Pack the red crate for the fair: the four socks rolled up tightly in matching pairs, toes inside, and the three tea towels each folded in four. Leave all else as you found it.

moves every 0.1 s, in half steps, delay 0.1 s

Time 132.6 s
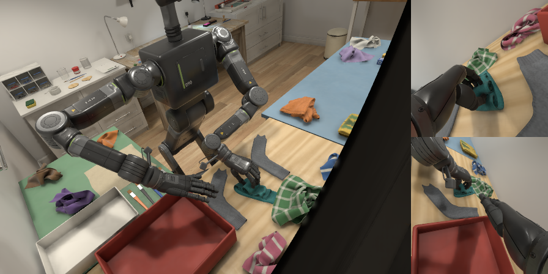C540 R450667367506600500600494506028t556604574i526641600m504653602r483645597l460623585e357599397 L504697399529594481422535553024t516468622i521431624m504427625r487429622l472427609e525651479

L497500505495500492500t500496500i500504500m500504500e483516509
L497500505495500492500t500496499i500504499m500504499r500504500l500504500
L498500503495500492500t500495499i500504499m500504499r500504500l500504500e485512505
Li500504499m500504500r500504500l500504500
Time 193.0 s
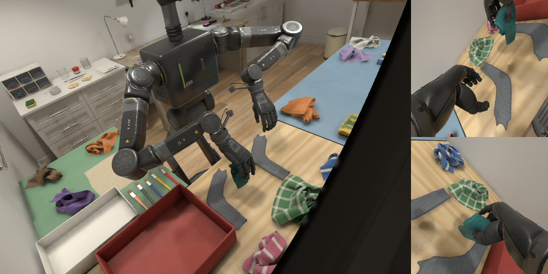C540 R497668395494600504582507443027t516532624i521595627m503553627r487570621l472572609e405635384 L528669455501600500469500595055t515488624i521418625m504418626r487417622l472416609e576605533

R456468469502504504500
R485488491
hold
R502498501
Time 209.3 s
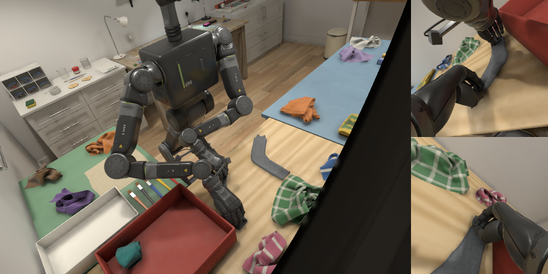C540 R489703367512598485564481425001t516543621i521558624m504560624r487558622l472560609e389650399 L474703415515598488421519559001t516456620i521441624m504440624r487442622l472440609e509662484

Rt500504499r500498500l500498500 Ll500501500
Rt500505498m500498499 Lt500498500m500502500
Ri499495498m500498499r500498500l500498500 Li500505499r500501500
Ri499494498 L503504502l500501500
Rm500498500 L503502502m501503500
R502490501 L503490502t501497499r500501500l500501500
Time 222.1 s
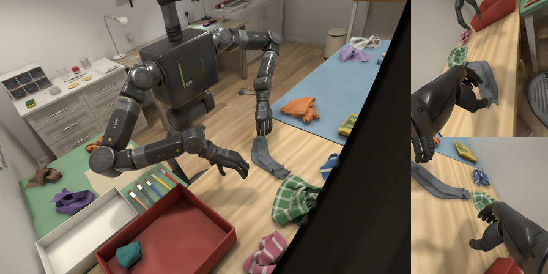C540 R490676397506600499600494498059t515510624i521584625m504584625r487585622l473587610e385633388 L529692472498599490520510597038t515480624i521427625m504427625r487426622l473424609e563623570

R467502492500482500500 L500542500
R477502496500488500500 L500538500
R485502498502492501500 L500528500r500503500l500503500
L500514500497500501500t500495500i500502500m500501500r500506500l500506500
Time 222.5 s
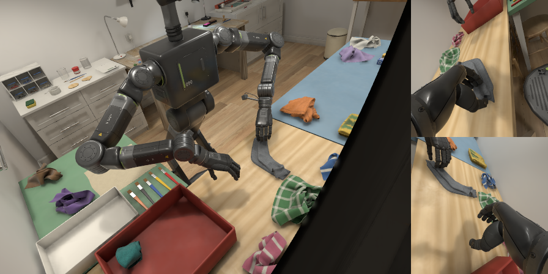C540 R482676396506600500599494512059t515510624i521584625m504584625r487585622l473587610e378626389 L530701472497599490529510595038t515480624i521427625m504427625r487426622l473424609e563626567

L500508500496500502500t501489498i500505499m500503499
L499508497496500502500t501484497i500507499m500504499
L500510496495500501500i500506499
L500506496495500501500t501490498i500505499m500503499r500502500l500502500
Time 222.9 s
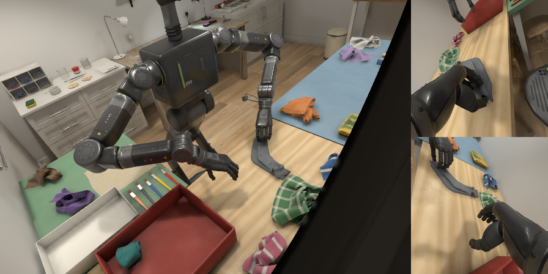C540 R481676396505600500599495514059t515510624i521584625m504584625r487585622l473587610e377626389 L530702472497599488529512595029t515474623i521431625m504429625r487432622l473430609e563626567

L499504497495500501500t500495500i500504500m500503500r500503500l500503500
L499502497495500501500t500497500i500504500m500503500r500503500l500503500
L499502497495500501500t500497500i500504500m500503501r500503500l500503500
L499504497495500501500t500496499i500504499m500503500r500504500l500504500
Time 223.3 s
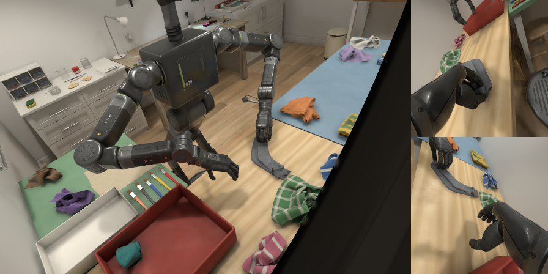C540 R481677396505600500599495514059t515510624i521584625m504584625r487585622l473587610e377626389 L529703471496599484529516594014t516464621i521436624m504433624r487434622l473432609e563627568

Li500504499m500503500l500504500
L499502497496500502500t500497500m500503500r500503500
L499502497i500503500l500502500
Lt500497500i500503500m500502500r500502500l500502500
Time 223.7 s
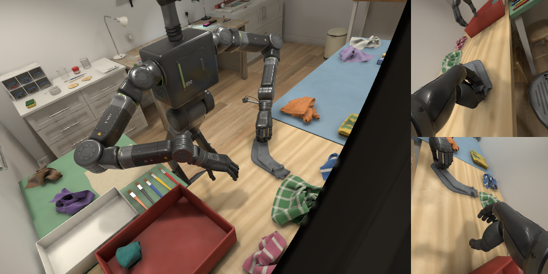C540 R481677396505600500599495514059t515510624i521584625m504584625r487585622l473587610e377626389 L529703470494598481529520594007t516460621i521439624m504437624r487438622l472437609e562627568

Li500503500m500502500r500502500l500502500
Lt501497499i500504499m500503500r500503500l500502500
Lt501497499m500503500l500502500
Lt501496499r500502500l500502500
Li499503499
Lr500501500l500501500
Li500504499m500502499r500501500l500501500
hold
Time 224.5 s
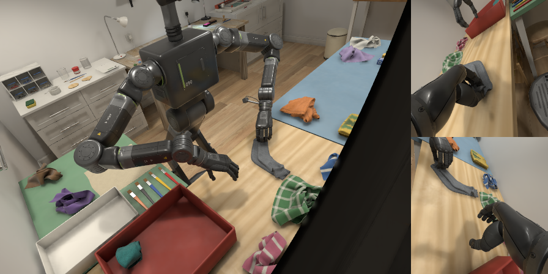C540 R481677396505600500599495514059t515510624i521584625m504584625r487585622l473587610e377626389 L529703470494598480529521593001t516458621i521442624m504441624r487443622l472441609e562627568

Lm500502500
Lt501496499m500502500r500501500
Ll500501500
R502500501 Li499504499
Lm500502500
R502500501 Lr500501500
Li500505499
Lt501495499l500501500
Lm500502500
L502498501505498499500i500505498r500501500
L501490498512498496500t501494498i500506498m500503499r500502500l500501500
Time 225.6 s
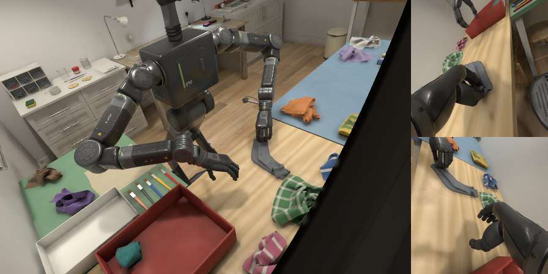C540 R481677396505600500599495514059t515510624i521584625m504584625r487585622l473587610e378626389 L529703470494598480529521593000t516458622i521442625m504442624r487445622l472443609e562627568

L499482495520500494500m500503499l500501500
L496472491526500492500
L496470488531500491500e522500452
L497472486534500490500
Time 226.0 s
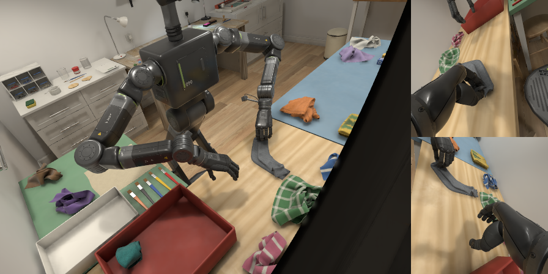C540 R481677396505600500599495514059t515510624i521584625m504584625r487585622l473587610e378626389 L529700469498600493529507596000t516457622i521443625m504444624r487446622l472444609e564628564

L496474484534500490500l500501500
L494478483534500490500
L495480478534500490500
L496482476534502490500
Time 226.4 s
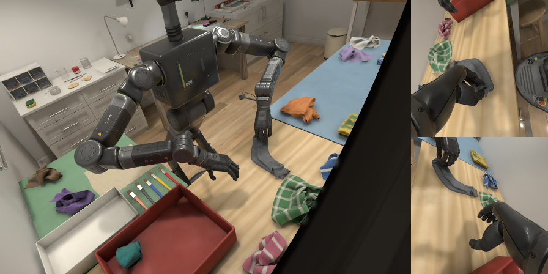C540 R481677396505600500599495514059t515510624i521584625m504584625r487585622l473587610e378626389 L528694467505598517528482594000t516457622i521443624m504444624r487447622l472445609e568629550

L494488475534500490500t501493498m500501500
L494492475535500488500
L493496473535500488500
L493498473534500490500i499507498m500502499r500501500
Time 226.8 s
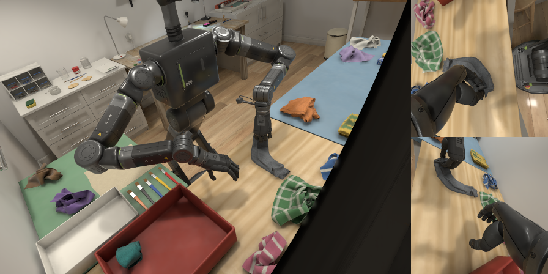C540 R481677396505600500599495514059t515510624i521584625m504584625r487585622l473587610e378626389 L527692463512590541526457586000t516457622i521443624m504444624r487447622l472445609e569632530

L492500470532500489500l500501500
L492502470532502489500t501493497m500502500
L492502470532502489500t501492497
L493502473528500491500r500501500
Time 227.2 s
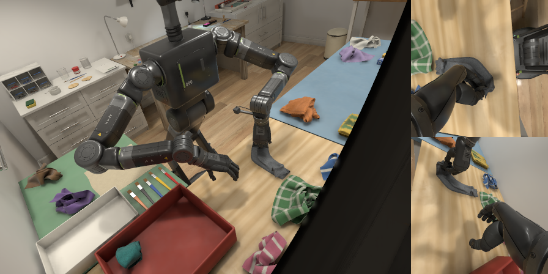C540 R481677396505600500599495514059t515510624i521584625m504584625r487585622l473587610e378626389 L526691457519576562522435573000t516458623i521443625m504445624r487447622l472446609e565633510

L493500477521500492500i500507498
L495500485516500493500m500502499
L497500493508500498500
Lt501491497i499507498l501501500
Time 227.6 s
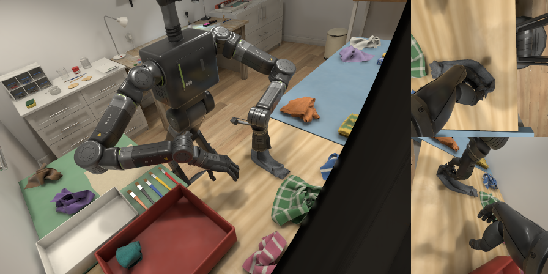C540 R481677395505600501599495514059t515510624i521584625m504584625r487585622l473587610e378626389 L525691452523562575518422560000t515458623i521444625m504446624r487448622l472446609e559633496

hold
Lr500501500
hold
Li500508497
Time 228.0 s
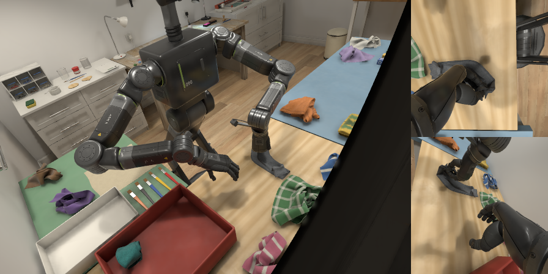C540 R481677396505600501599495514059t515510624i521584625m504584625r487585622l473587610e378626389 L525692452523562575518421559000t515458623i521444625m504446624r487449622l473447609e559633496

L501498503
L502498504
Lt501490496
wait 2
L498500496501500498500
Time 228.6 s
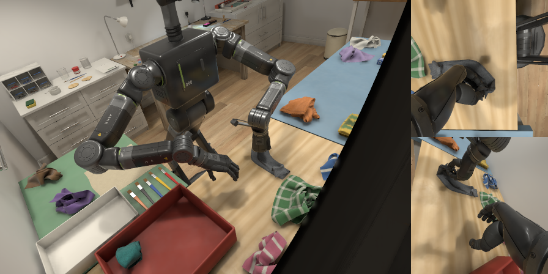C540 R481677396505600501599495514059t515510624i521584625m504584625r487585622l473587610e378626389 L525691452523562575518421559000t515458623i522444625m504446624r487449622l473447609e559633496

L496502491504500498500
L494506483507500497500
L495508478508500498500
L493510473505500499500
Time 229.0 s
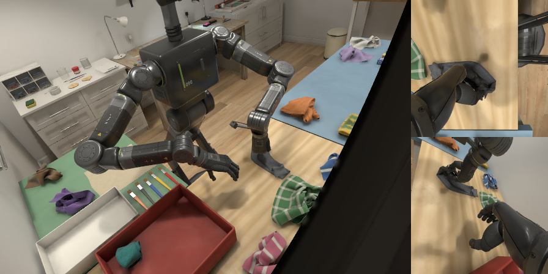C540 R481677396505600501599495514059t515510624i521584625m504584625r487585622l473587610e378626389 L524692450524559577517419557000t515458623i522444625m504446624r487449622l473447609e556633493

L493512473505500499500
L493512477
L492512481
L495510485
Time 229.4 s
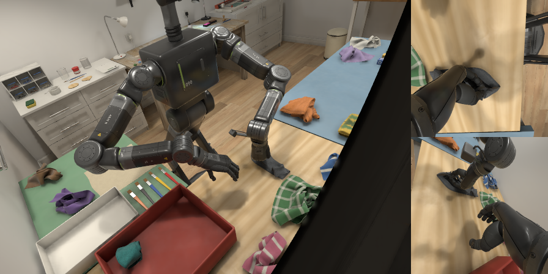C540 R481677395505600501599495514059t515510624i521584625m504584625r487585622l473587610e378626389 L523695444524555580516417553000t515458623i522444625m504446624r487449622l473447609e551634486

L495508490t501491497i499507498
L497504493495500501500t501496498i499504498m500499500r500497500l499497500
L499500497492500502500t500505501i499497500m500494501r500492500l499491500
Lt500511501i499492500m500491501r501491499l498489500
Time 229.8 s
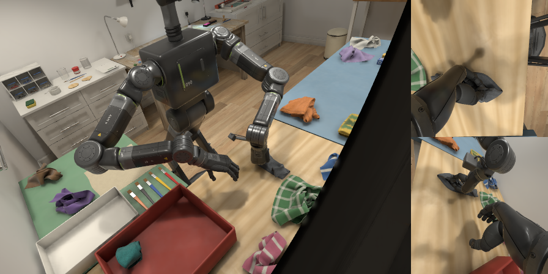C540 R481677395505600501599495514059t515510624i521584625m504584625r487585622l473587610e378626389 L522697441524556579516417554000t515458623i522444625m504446624r487449622l473447609e549634484

L499498502495500501500t500513502i500492501m500492501r501492499l500490500
L499498502485500505500t500509501r500493500l501494500
L500498500474500508500i500498500
L500496500469500509500e534498544
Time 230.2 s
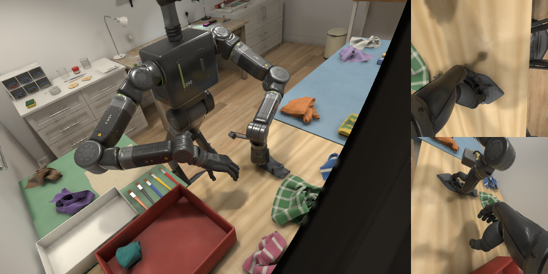C540 R481677395505600501599495514059t515510624i521584625m504584625r487585622l473587610e378626389 L521697440523562575518422559018t515470624i521437626m504437625r488439621l472435609e551635486

L500496500466500510500
L500496500466500510500
L499498502466500510500t500502500i500498500m500498500r500497500l500498500
L499498502466500510500
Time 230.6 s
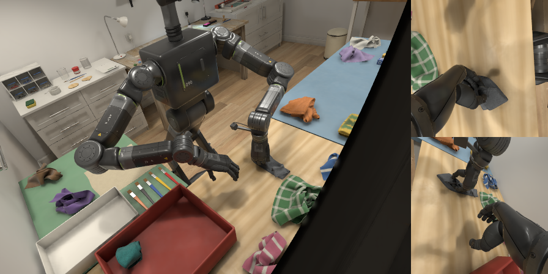C540 R481677396505600501599495514059t515510624i521584625m504584625r487585622l473587610e378626389 L521697439518580558523440576019t515471624i521436625m504436625r487436622l473434609e558635497

L501498503465500512500t500502500i500498500m500497500r500497500l500497500
L501498503465500512500t500503500i500497500m500497500r500497500l500497500
L502498504465500512500r500498500
L502498504465500512500t500504500i500496500m500496500r500497500l500496500
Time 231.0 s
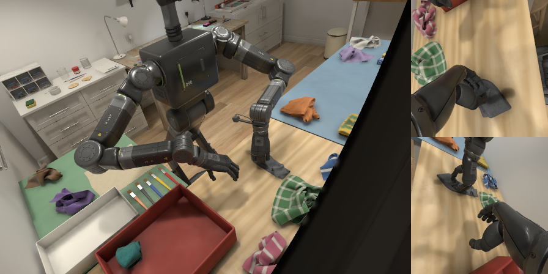C540 R481677396505600501599495514059t515510624i521584625m504584625r487585622l473587610e378626389 L521698438511593535527463589024t515473624i521434625m504433625r487433622l473431609e562638510

L501500505468500511500
L500500504480500506500m500498500r500498500
hold
L500498500
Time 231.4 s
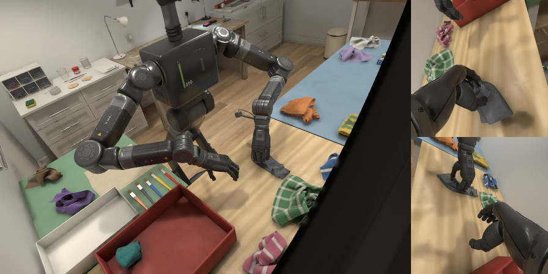C540 R481677396505600501599495514059t515510624i521584625m504584625r487585622l473587610e378626389 L521698438505599515529484594031t515476624i521430625m504430625r487430622l473427609e564640522

hold
L500498500
L499494497
L497490493497500501500
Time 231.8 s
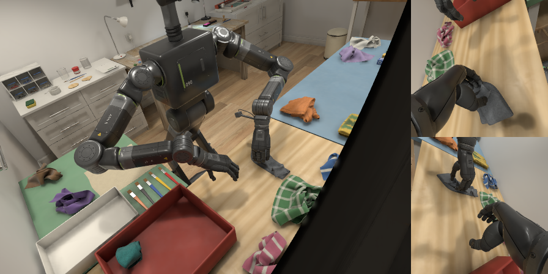C540 R481677396505600501599495514059t515510624i521584625m504584625r487585622l473587610e378626389 L521698438505599515529485595032t515477624i521430625m504430625r487429622l473427609e564640522

L499482497491500504500
L501474503483500506500
L506474513477500507500
L507480523475500506500
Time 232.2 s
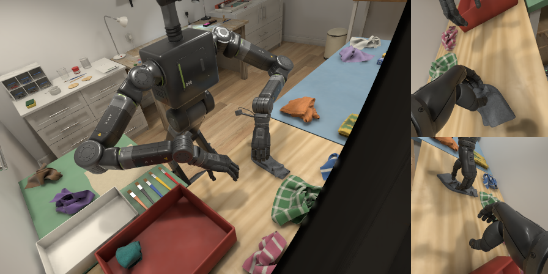C540 R481677395505600501599495514059t515510624i521584625m504584625r487585622l473587610e378626389 L520695436503600508529491595032t515477624i521430625m504430625r487429622l473427609e564640524

L510492534478500505500
L509502543483500506500
L511510544485500505500
L511514537486500503500
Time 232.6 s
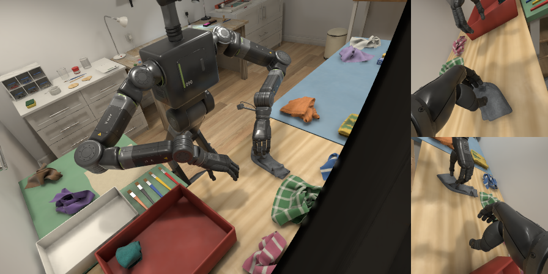C540 R481677396505600501599495514059t515510624i521584625m504584625r487585622l473587610e378626389 L522693442498600492529508595032t515477624i521430625m504430625r487429622l473427609e565639539

L507518523493500503500
L504522509502500501500
L501522503505500499500
L500518500
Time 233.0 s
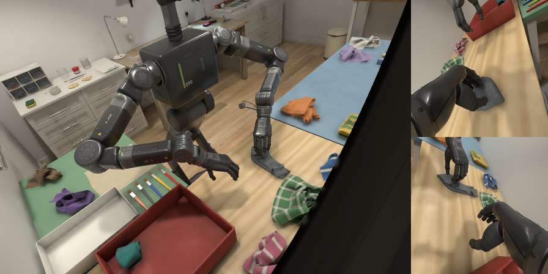C540 R481677396505600500599495514059t515510624i521584625m504584625r487585622l473587610e378626389 L524696447496599487529513595032t515477624i521430625m504430625r487429622l473427609e564638547

L500510500503500499500
hold
hold
L500506500505500499500
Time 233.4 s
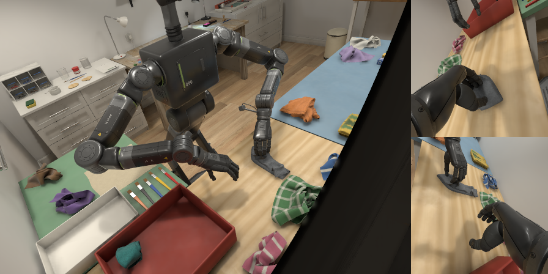C540 R481677396505600501599495514059t515510624i521584625m504584625r487585622l473587610e378626389 L523699447497599489529511595032t515477624i521430625m504430625r487429622l473427609e564639546

L500512500508500498500t500497500i500503500m500503500r500503500l500503500
Lt500495499m500502499r500506500l500506500
L500502500t501489498i500505499m500503499
L501500498497500501500t501485496i500507498m500504499r500505500l500505500
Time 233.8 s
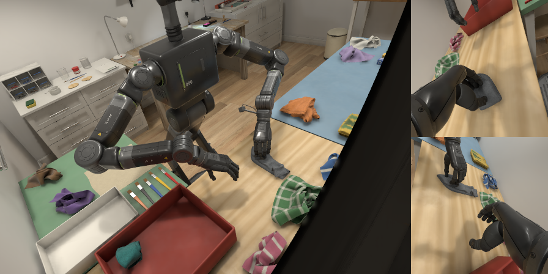C540 R481677396505600501599495514059t515510624i521584625m504584625r487585622l473587610e378626389 L523701447498600493529507595028t515475624i521432625m504431625r487432622l473430609e564640544

L499500497
L500500500497500501500
L500500500497500501500t500496500i500503500m500502500r500502500l500502500
L500500500497500501500t500497500m500502500
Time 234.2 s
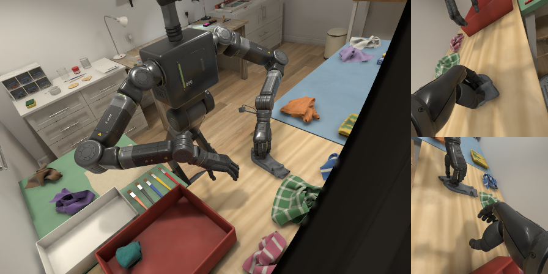C540 R481677396505600501599495514059t515510624i521584625m504584625r487585622l473587610e378626389 L523701447498600492529509595010t516461621i521438624m504435624r487437622l472435609e563640544

L499498497495500501500i500503500m500503500r500502500l500502500
L500498500488500504500t500496499i500503499m500503499r500503500l500503500
L502498501483500506500i500504499m500503499
L501498503486500503500t500496499l500502500
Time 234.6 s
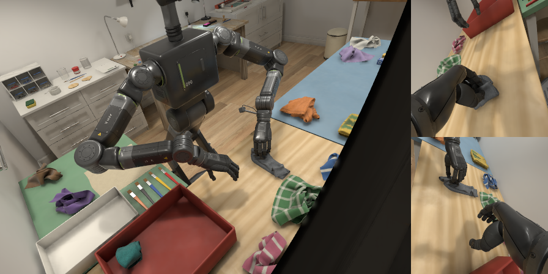C540 R481677396505600501599495514059t515510624i521584625m504584625r487585622l473587610e378626389 L523701446496599487529514595006t516460621i521440624m504437624r487439622l472437609e563640546

Lm500502500r500502500
Lt500496499l500501500
Li500503499m500502500l500501500
Lt500496499r500501500
L500500500t500496499i500504500l500501500
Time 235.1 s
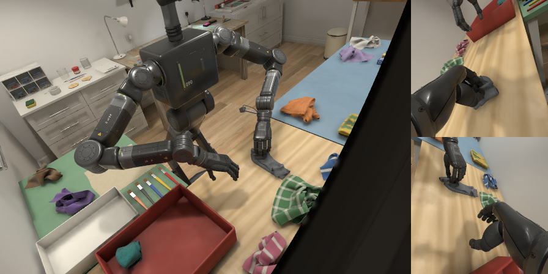C540 R481677396505600501599495514059t515510624i521584625m504584625r487585622l473587610e378626389 L523700446495598481529520594003t516458621i521441624m504440624r487442622l472440609e562641548

Lm500502500r500501500l500501500
Lt500495499i499505499r500501500l500502500
Lm500503499r500502500
Lt500494498i499505498l500502500
L501500498r500502500
Lt501494498m501502500
Li500506499
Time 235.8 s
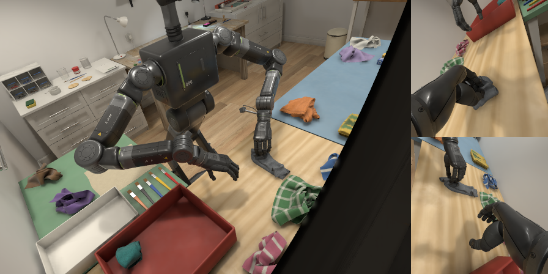C540 R481677396505600501599495514059t515510624i521584625m504584625r487585622l473587610e378626389 L523701446495598481529520594002t516458622i520441625m504441624r487444622l472442609e562641548

L500500500
Li500506498m500502499l500501500
Lt500492498i500507498m500503500r500501500
L500498500503498499500e505494491
L500494500508500498500m500503499l500501500e508492484
L501490498516500496500t501491497i500508498m500504499r500502500l500502500
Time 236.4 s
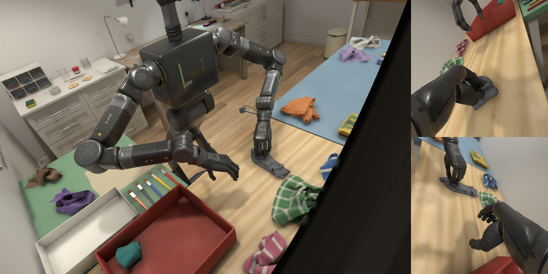C540 R481677396505600501599495514059t515510624i521584625m504584625r487585622l473587610e378626389 L523701446495598482528519594001t516458623i521442625m504442625r487445622l472443609e563640547

L502488497522500495500
L499486497526500492500
L498484496528500491500t500490496i499508497r500502500l501501500
L498484496531500491500m500504498
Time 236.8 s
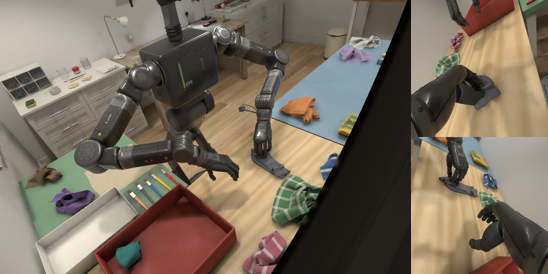C540 R481677396505600500599495514059t515510624i521584625m504584625r487585622l473587610e378626389 L523699446499600496529504596000t516458623i522442626m504444625r487447622l472445609e565639541

L500488496531498491500i499508497l500501500
L500490496530496492500
L500490496530496492500m500503499
L499490497530494492500
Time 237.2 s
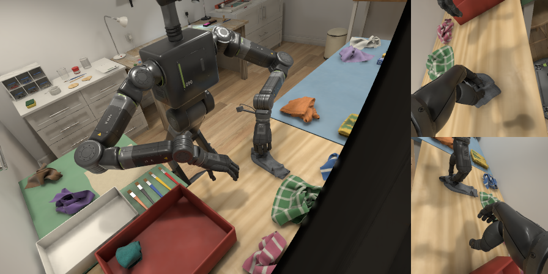C540 R481677396505600501599495514059t515510624i521584625m504584625r487585622l473587610e378626389 L523696446505598519527481594000t516458623i521443625m504444625r487449622l472446609e566637528

L498492496530494490500
L500494496528494491500
L500494496526496492500
L499496497522496495500
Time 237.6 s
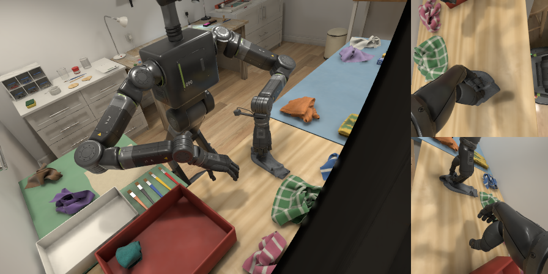C540 R481677396505600501599495514059t515510624i521584625m504584625r487585622l473587610e378626389 L523695446509591540521459589000t516458623i521443625m504444625r487449622l472446609e564636515

R501498503 L499496497516496496500
L500498500511498497500
hold
hold
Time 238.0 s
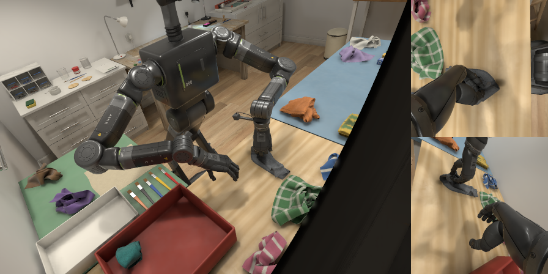C540 R481677396505600501599495514059t515510624i521584625m504584625r487585622l473587610e378626389 L523694445511585552517447583000t515458623i521443625m504444625r487449622l472446609e563635508

hold
hold
L501498503
L501498505
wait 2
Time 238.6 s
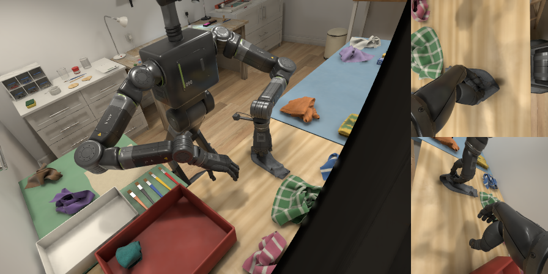C540 R481677396505600501599495514059t515510624i521584625m504584625r487585622l473587610e378626389 L523694445511585552518447583000t515458623i521443625m504444625r487449622l472446609e563635508

hold
L501496503505500499500
L502494504511498497500
L502490504518498497500
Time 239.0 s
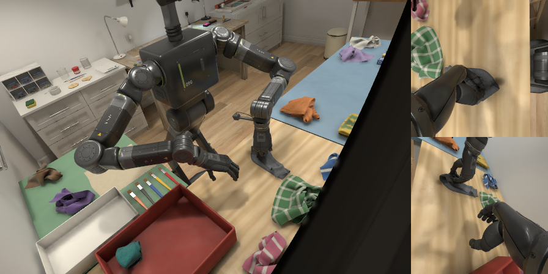C540 R481677396505600501599495514059t515510624i521584625m504584625r487585622l473587610e378626389 L524694446512584553517446582000t515458623i521443625m504444625r487449622l472446609e563635507

L503490507524498496500
L502490508529500494500
L504492509530498492500
L504496509530498492500
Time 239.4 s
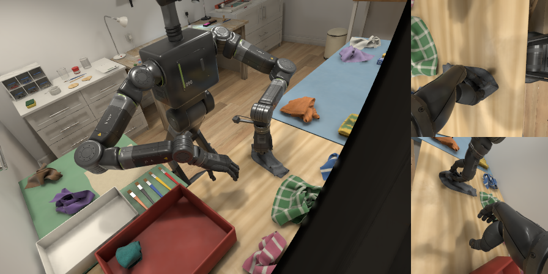C540 R481677396505600501599495514059t515510624i521584625m504584625r487585622l473587610e378626389 L524692447513573567514432572000t515458623i521443625m504444625r487449622l472446609e560634500

L504498512529500494500
L504498512528500496500e482490464
L503500511526500495500e487482464
L502500508519500495500e490482470
